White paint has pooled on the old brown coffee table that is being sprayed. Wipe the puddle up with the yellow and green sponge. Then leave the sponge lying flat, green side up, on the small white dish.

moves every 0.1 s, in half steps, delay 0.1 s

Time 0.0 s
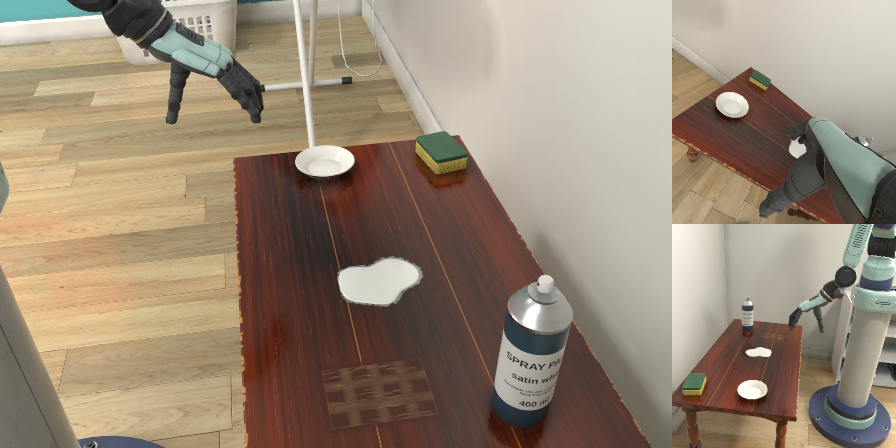C537 R451606462500600500599500515096t515488623i521606624m504606625r487607622l472604602e409461444

hold
R501500502
R503502509502500501500
R510506524504498501500
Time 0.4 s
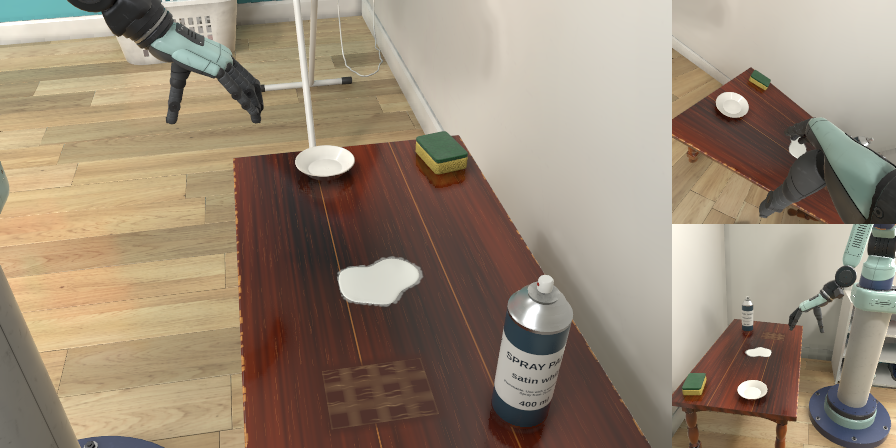C537 R451606462500600500599500515096t515488623i521606624m504606625r487607622l472604602e409461444

R516512543508496502500
R525518564511494505500e516522517
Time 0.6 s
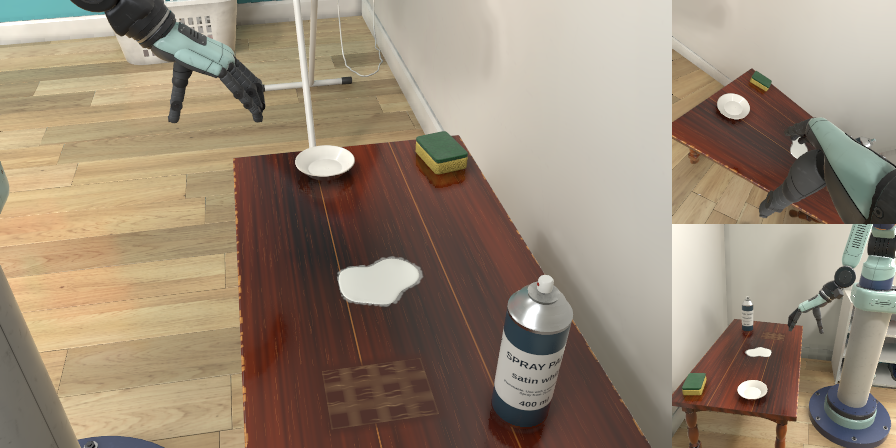C537 R452606464500600501599500516096t515488623i521606624m504606625r487607622l472604602e410461444

R532522581513494506500e520530523
R541526598517492507500e525538526
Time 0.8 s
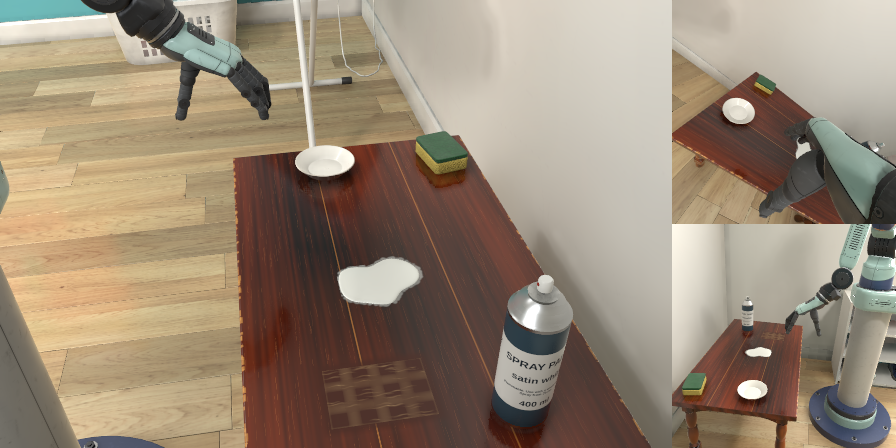C537 R454608470498600504598501517096t515488623i521606624m504606625r487607622l472604602e411463445

R551530609519490508500e536546527
R558532620520488510500e541554529
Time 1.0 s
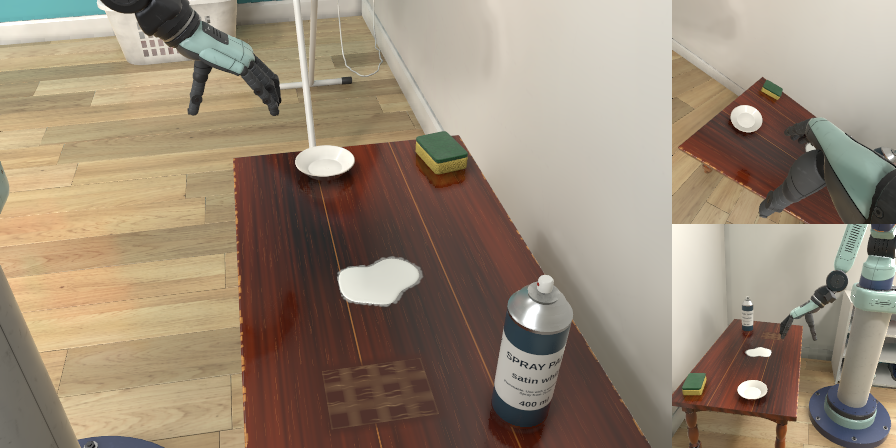C537 R457610478496600508598502520096t515488623i521606624m504606625r487607622l472604602e413466447

R566534626518486510500e548560529
R573536631518486510500e552568528
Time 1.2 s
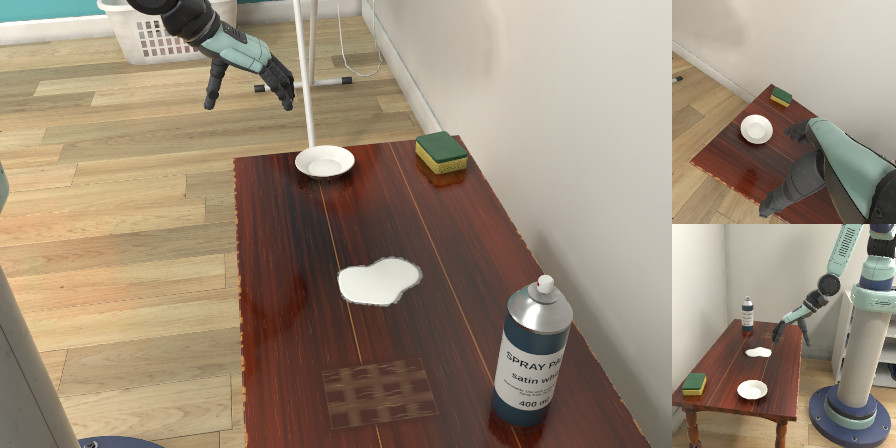C537 R461613488493599513597504523096t515488623i521606624m504606625r487607622l472604602e416470450

R580538629516484509500e556576527
R588540625514484508500e561582525
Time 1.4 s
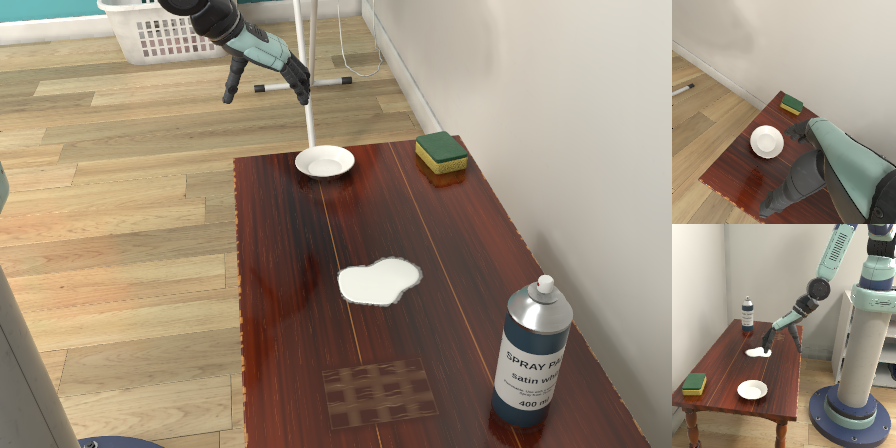C537 R467616498489598517596506527096t515488623i521606624m504606625r487607622l472604602e419475452

R593542616512484508500e565588520
R600542603508484507500e567594514
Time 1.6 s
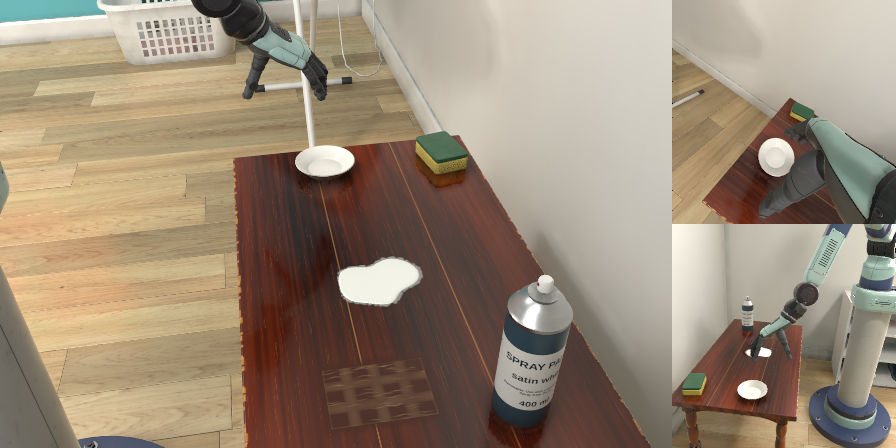C537 R474619508486597520595507532096t515488623i521606624m504606625r487607622l472604602e423481455

R605544590505484504500
R609544575501486502500
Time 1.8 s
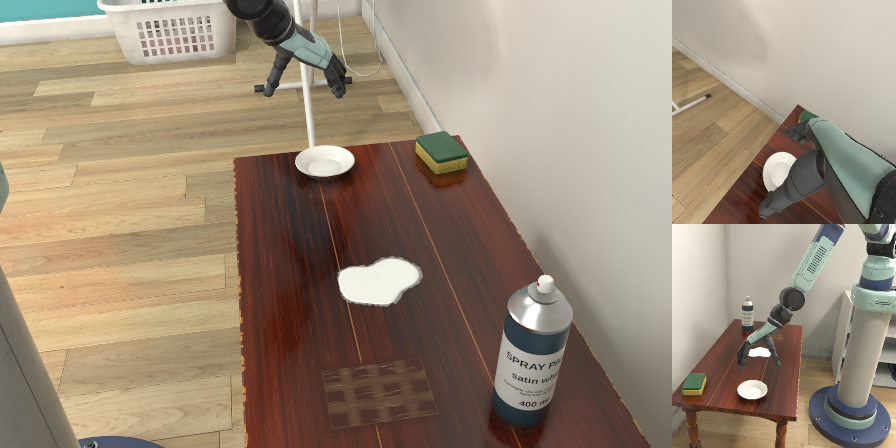C537 R481622517483596522593508536096t515488623i521606624m504606625r487607622l472604602e428489456

R614544559498490499500e565604499
R616544543494492498500
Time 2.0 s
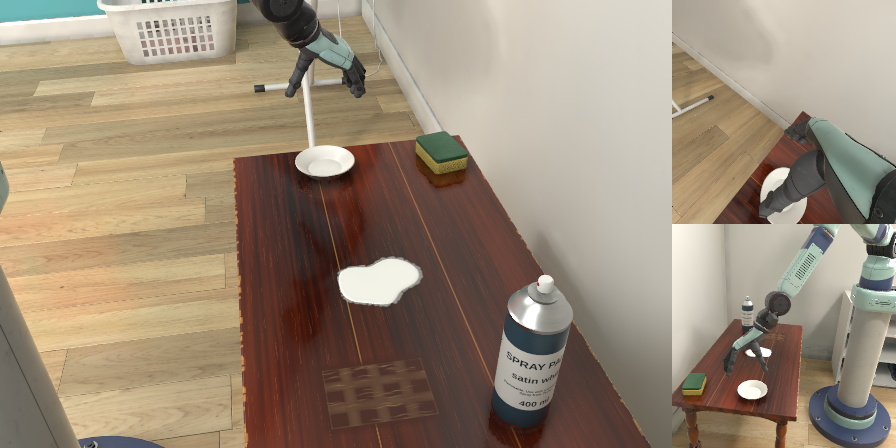C537 R490626523481596521591509540096t515488623i521606624m504606625r487607622l472604602e433497457

R619542527491494495500
R622540512490498493500e557606484
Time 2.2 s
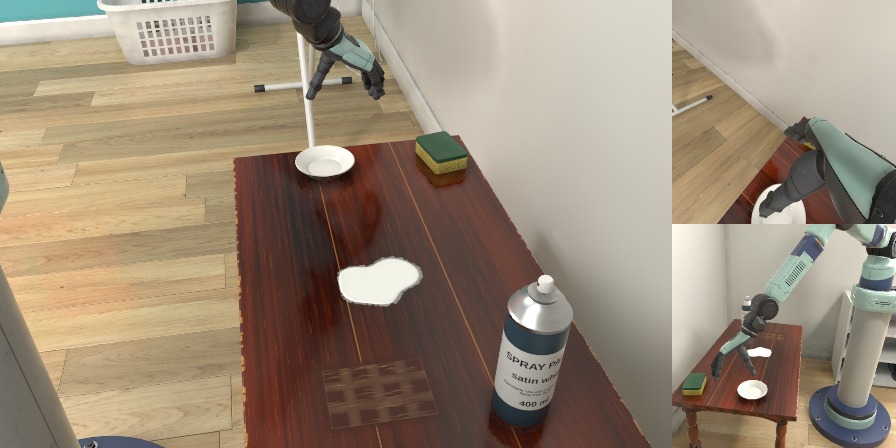C537 R499629526481596519590509542096t515488623i521606624m504606625r487607622l472604602e438505457

R617536500488500490500e550600480
R612530488487502488500e545596476
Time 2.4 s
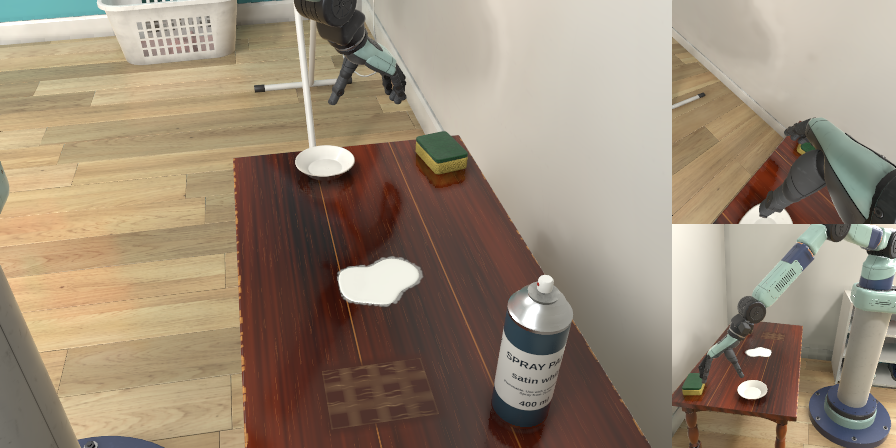C537 R508633527483597515590509543096t515488623i521606624m504606625r487607622l472604602e443513456

R606526480485504487500e537590476
R600520474486506485500e530584476
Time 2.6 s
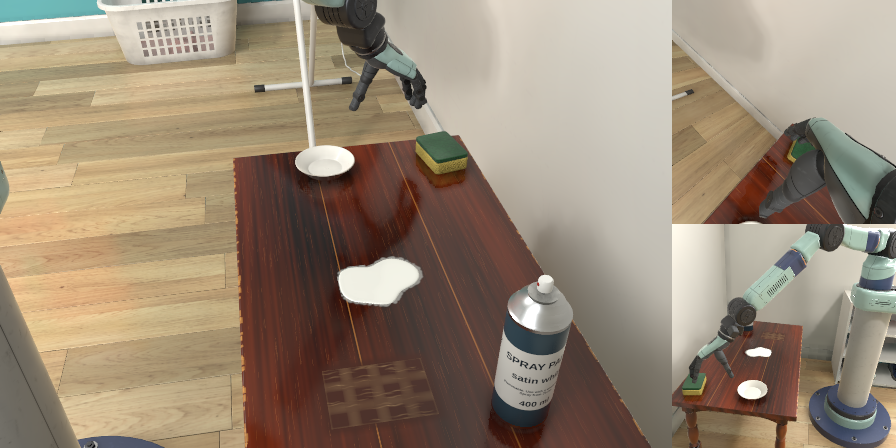C537 R518635526486598512590508542096t515488623i521606624m504606625r487607622l472604602e447521454

R593516469488508486500e526578475
R583512467488510486500e521570477
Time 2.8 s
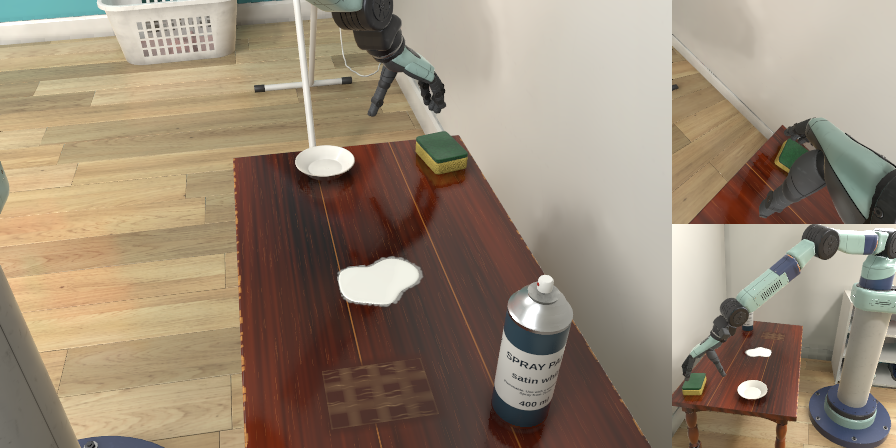C537 R526637524489599508591507540096t515488623i521606624m504606625r487607622l472604602e450528452

R573508466489510486500e517562478
R559506470491508489500e512552481
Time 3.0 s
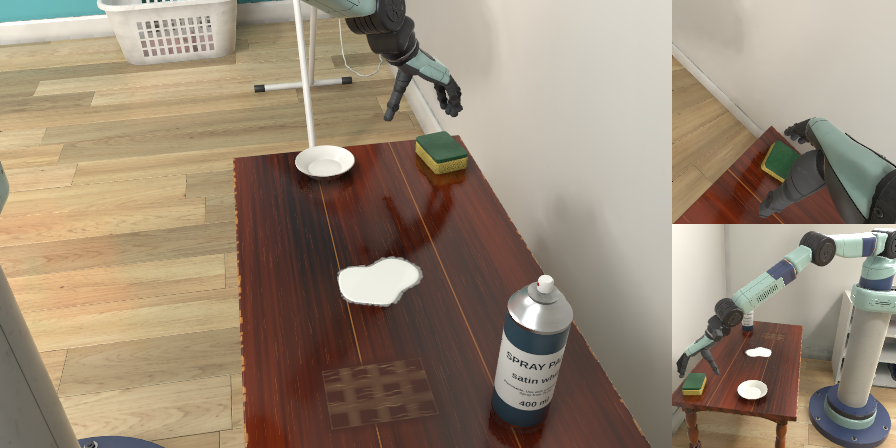C537 R533638521493600505593505538096t515488623i521606624m504606625r487607622l472604602e452534450

R550504473493508489500e510542482
R538502478494506492500
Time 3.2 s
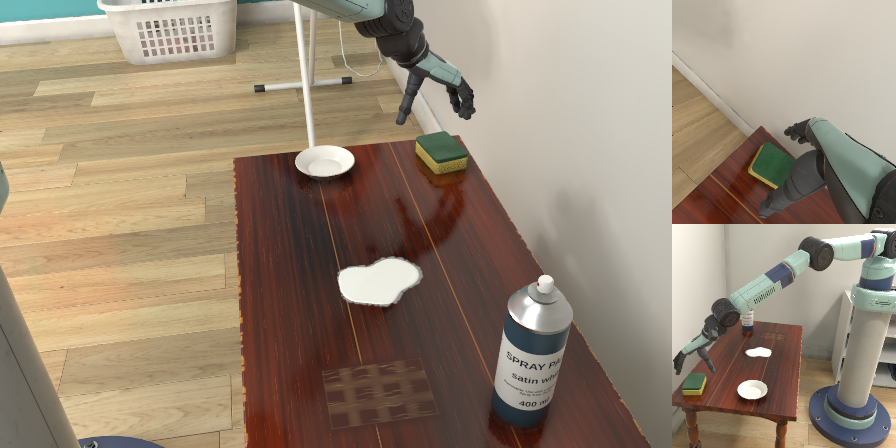C537 R538638519496600502593502535096t515488623i521606624m504606625r487607622l472604602e453539448

R525500485496504493500
hold
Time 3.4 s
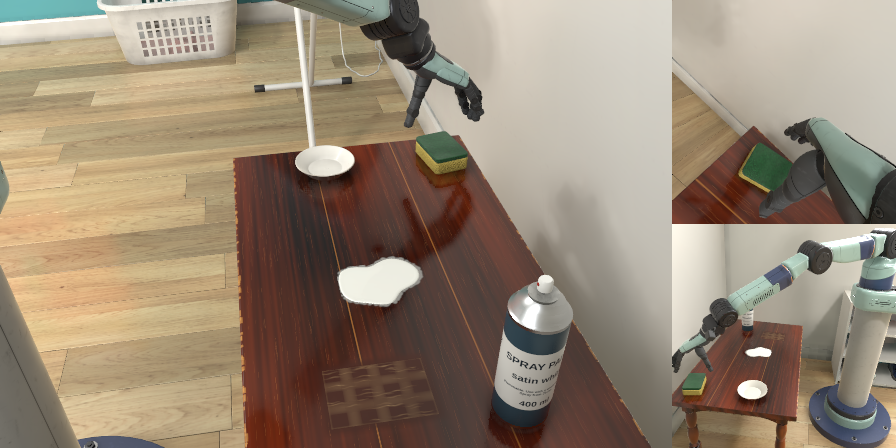C537 R541638517499600501594501534096t515488623i521606624m504606625r487607622l472604602e454542447

R506500495499502498500
R502500499
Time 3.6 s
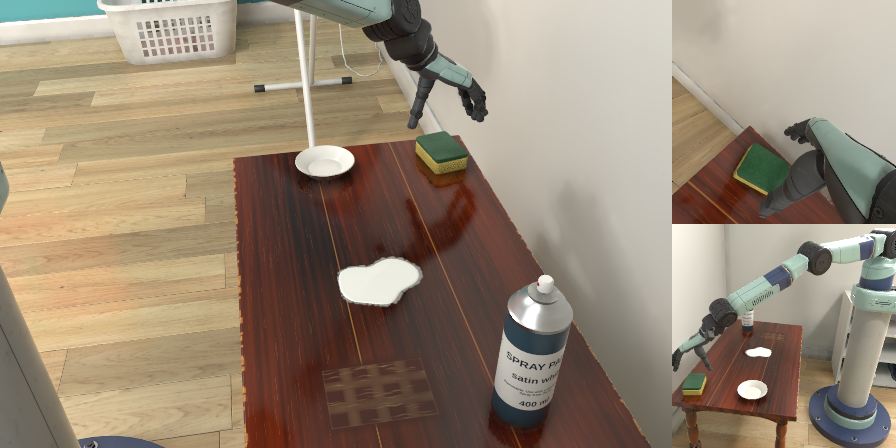C537 R542638516500600500594500533096t515488623i521606624m504606625r487607622l472604602e454543447

hold
hold
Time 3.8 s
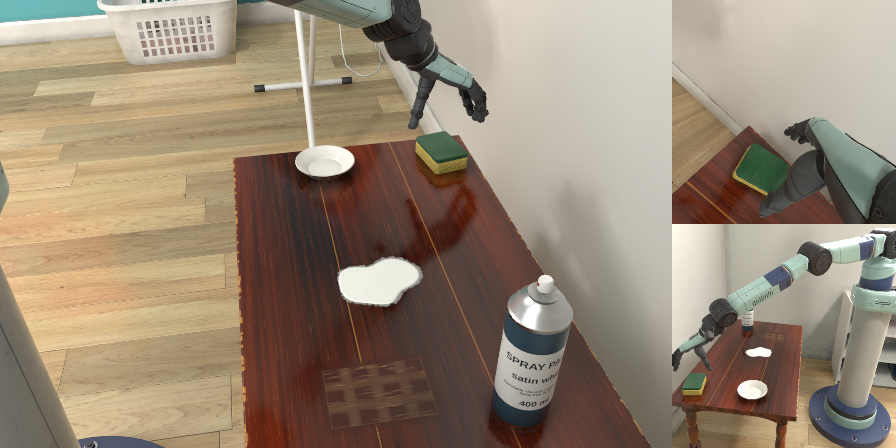C537 R542638516500600500594500533096t515488623i521606624m504606625r487607622l472604602e454543447

hold
R497520503502498494500t500506501i500494501m500493500r500493500l500495503
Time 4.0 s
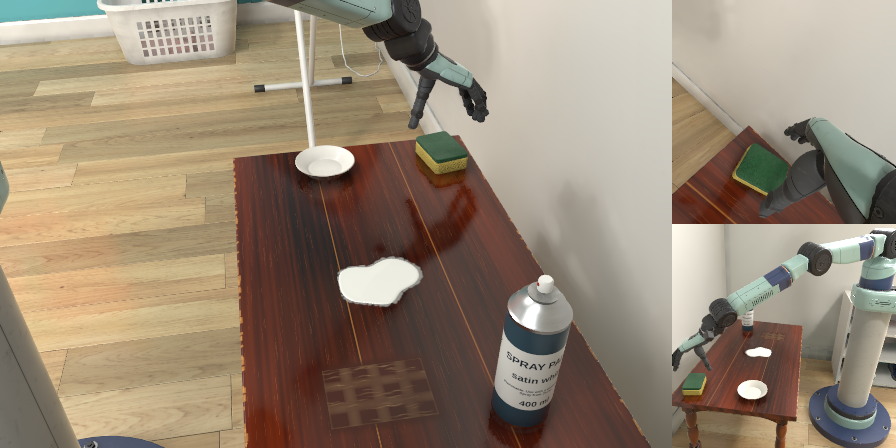C537 R542638516500600500595500533096t515488623i521606624m504606625r487607622l472604602e454543447

R494540507504498487500t500512501i500488501m500488500r500488500l500491505
R492562506508498481500t500513501i500486501m500488500r500488500
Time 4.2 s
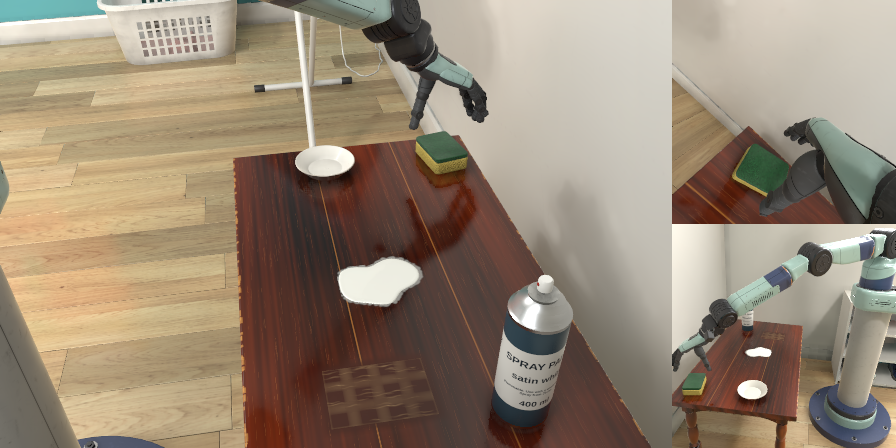C537 R542639516502600500594498533096t515491624i521602625m504603625r488603622l472602604e454544447

R493570502508500480500t500502500i500498500m500501500r500494500
R494566500508500481500t500510501i500496501m500498500r500495500l501496502
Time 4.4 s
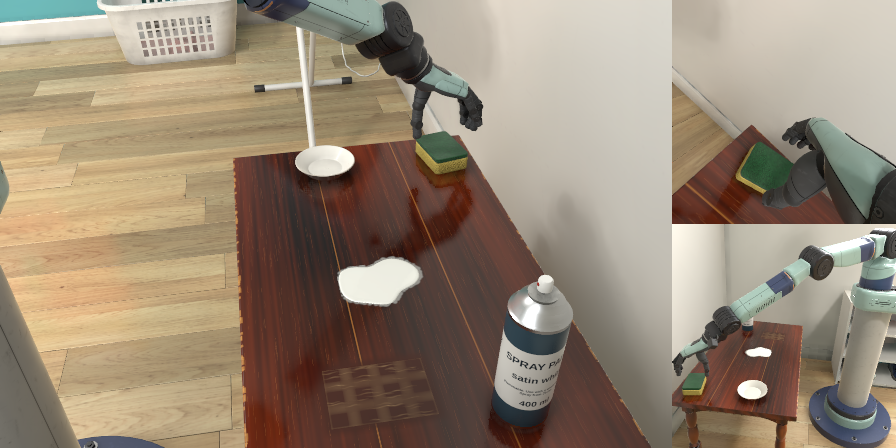C537 R542644517507600502594493533079t515500624i521593626m504595625r488595622l472596607e452547448

R492556498504500487500t500503500i500497500m500495500
R489538497501500496500t500511501i500495500m500495500
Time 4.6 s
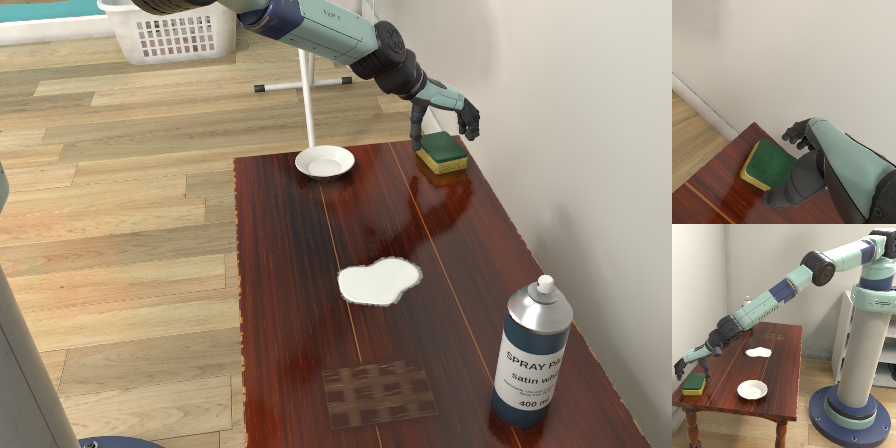C537 R541650517512599504594487533078t515502625i521593626m504596625r488593622l472594607e450551448

R483522495498500506500t501520499i500490500m500494500
R478512491495500515500t500498500i500500499m500498500
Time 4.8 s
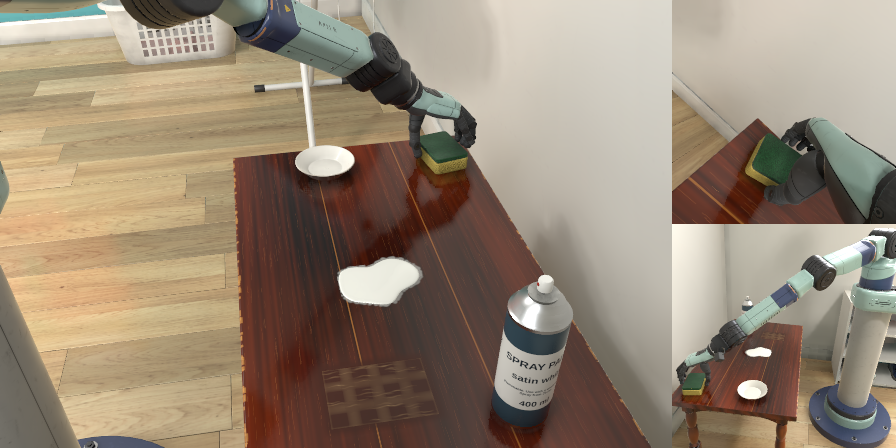C537 R541653517513599505593486533069t515507625i521589626m504592625r488591622l473592608e448555448

R472508489494500519500t500503500i500497500m500496500r500494500l500496501
R472506489492500519500t499487499i500504500m500500499r500499500l500501500
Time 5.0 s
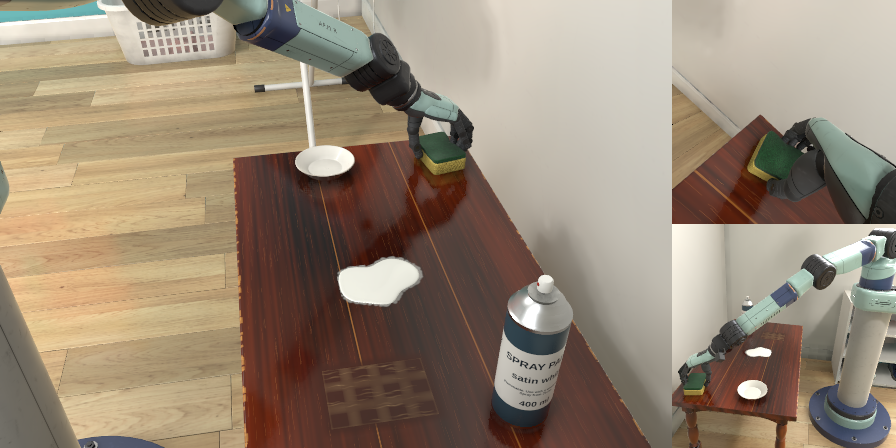C537 R539654516509600503594490533063t515511625i521588625m504590625r488591622l473591608e449554448

R475504493493500515500t500493499i500503500m500501500r500501500
R481502494497500511500m500501500
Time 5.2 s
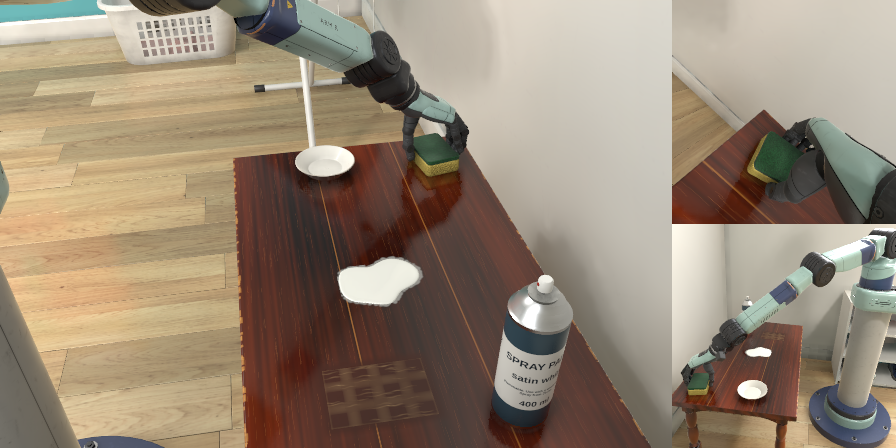C537 R536654515504600501594496533067t515507625i521589626m504589625r488589622l473588609e449552448

R489500497t500498500l499503499
R492500498499500504500i500499500
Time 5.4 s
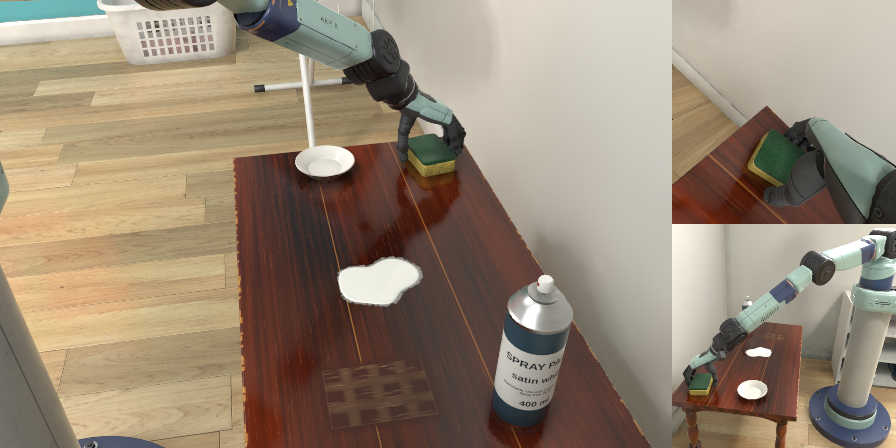C537 R535654514501600500594499533073t515503624i521591625m504591625r488591622l473591609e450551448

hold
hold
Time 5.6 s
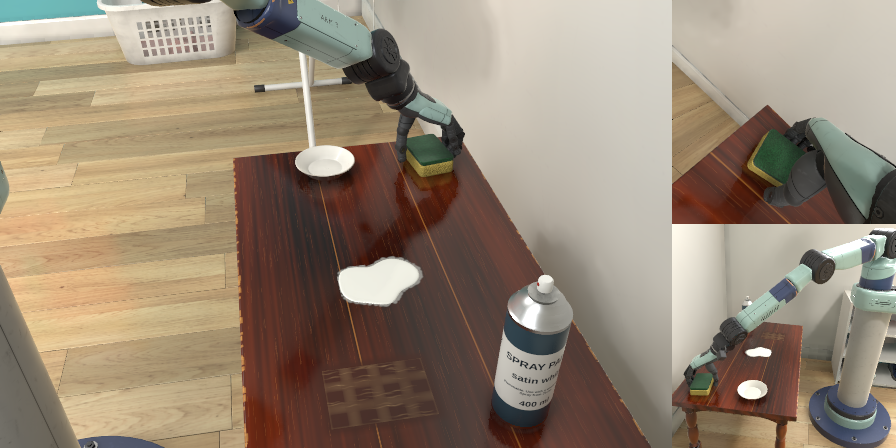C537 R534654514500600500594500533073t515503625i521591625m504590625r488591622l473591609e450550448

hold
Rt500504500i500495500m500495500r500495500l500495501
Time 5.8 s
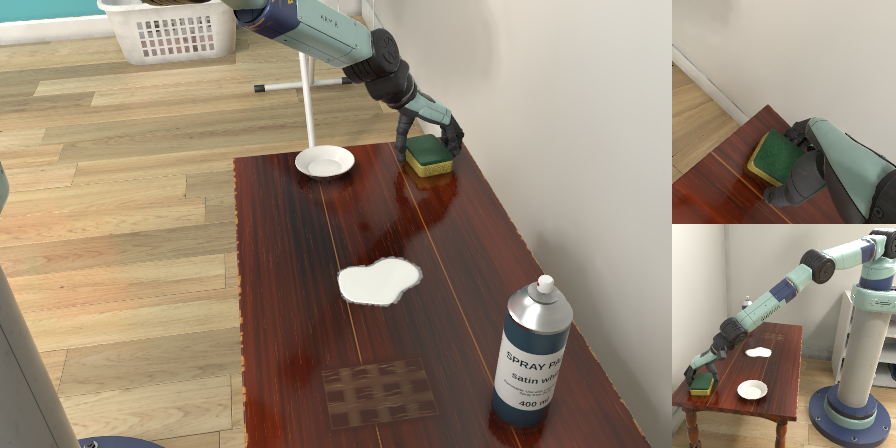C537 R534654514500600500594500533073t515503625i521590625m504590625r488591622l473591609e450550448

Rl500495501
Ri500495500m500495500r500495500l500496500
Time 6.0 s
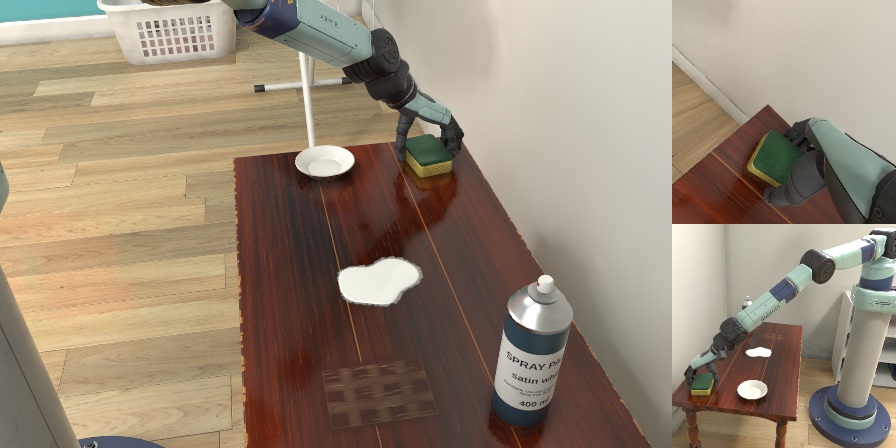C537 R534654514500600500594500533069t515504625i521588625m504588625r488588622l473587610e450550448

Rt500504500i500495500m500495500r500496500l499501499
Rl499503498
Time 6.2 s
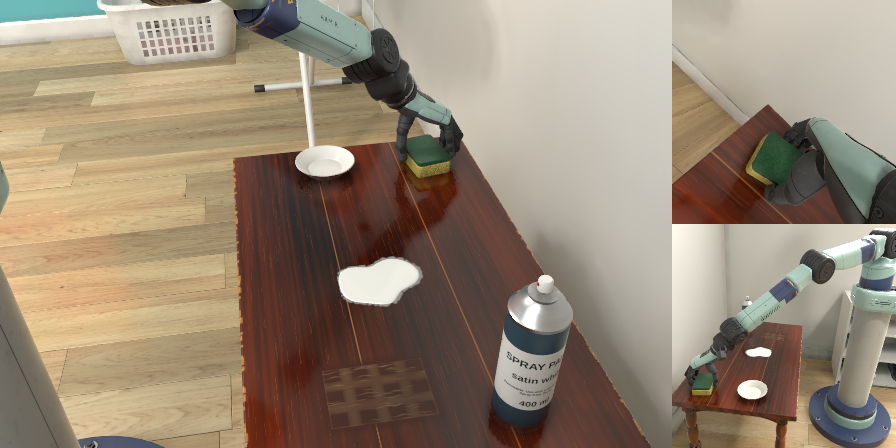C537 R534654514500600500594500533064t515506625i521585625m504585625r488586622l473583611e450550448

Rt500504500l499503498
Rt500504500m500499500r500499500l499508498
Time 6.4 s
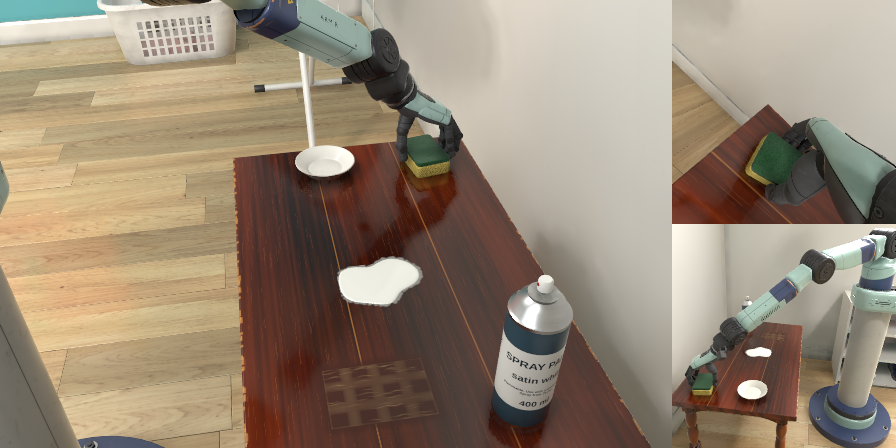C537 R534654514500600500594500533061t515507625i521583625m504583625r488584622l473583611e450550448

Rt500510500i500495500m500497500r500494500
Rt501520498i500489499m500494499l499506498
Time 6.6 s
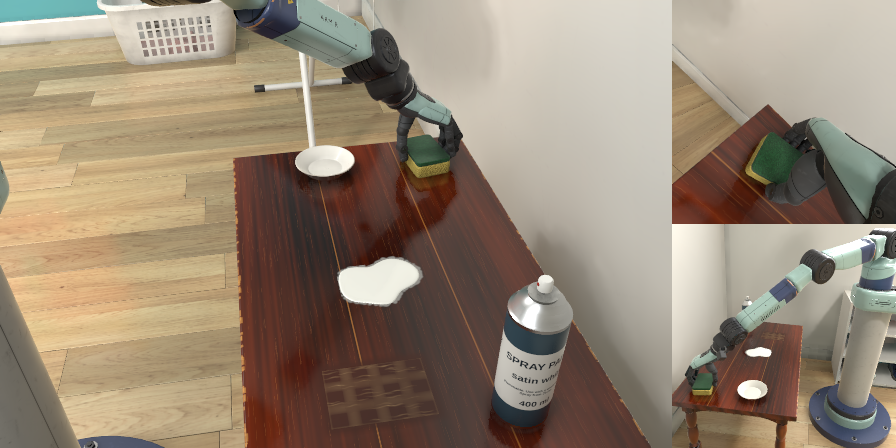C537 R534654514500600500594500533060t515508625i521583625m504583625r488583622l473586610e450550448

Rt501524497i500487499m500492499r500494500
R500496500t501518498m500493499r500493500
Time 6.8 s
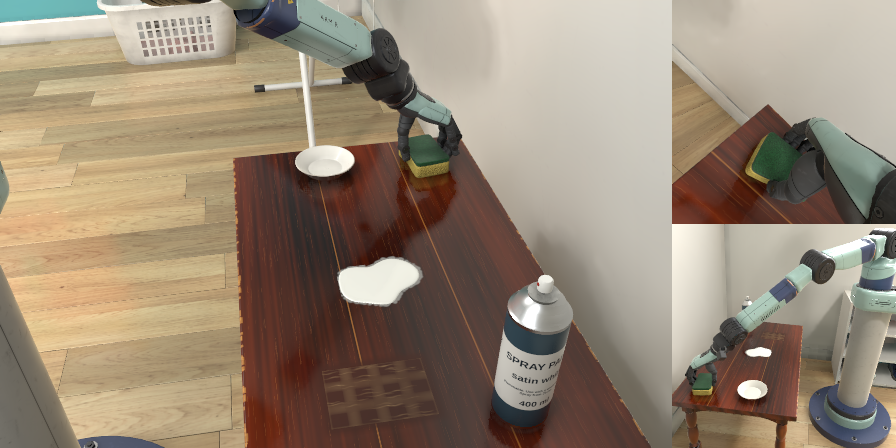C537 R534654514500600500594500533049t515515624i521579625m504580625r488580622l472589609e450550448

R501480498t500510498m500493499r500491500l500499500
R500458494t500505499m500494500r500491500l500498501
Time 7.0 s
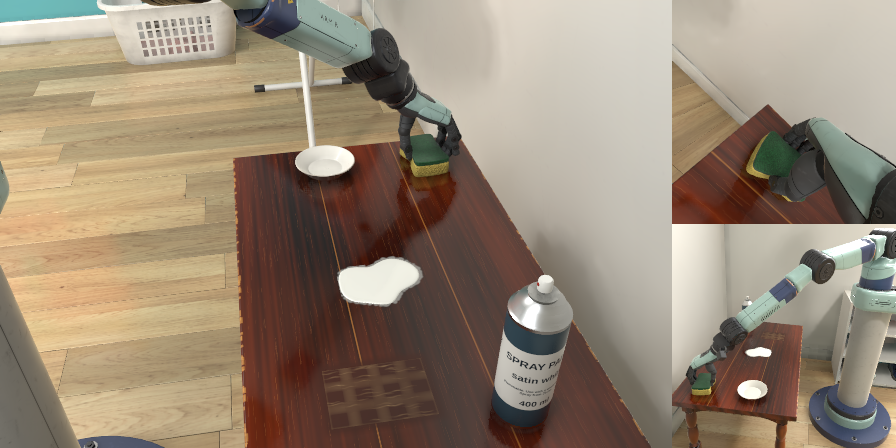C537 R534654514500600500594500533041t516521624i521576625m504577625r487577622l472589609e450550448

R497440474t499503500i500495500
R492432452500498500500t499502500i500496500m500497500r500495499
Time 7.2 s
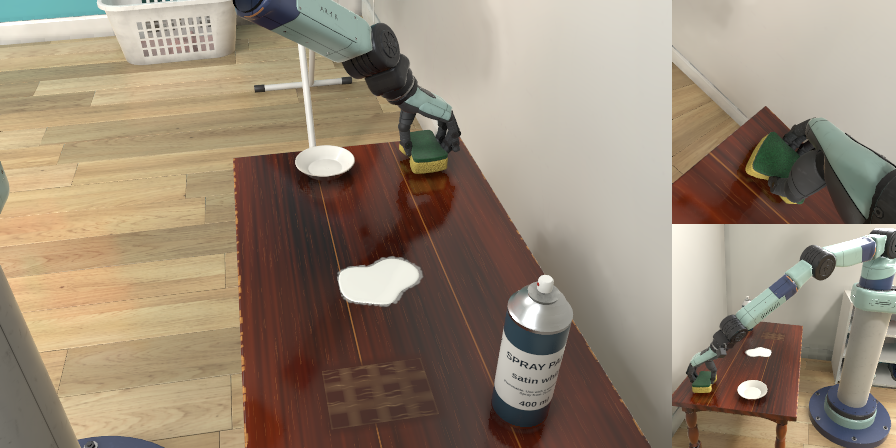C537 R534651514500600500594500533041t516518624i521575625m504574625r487573622l472589609e450546449

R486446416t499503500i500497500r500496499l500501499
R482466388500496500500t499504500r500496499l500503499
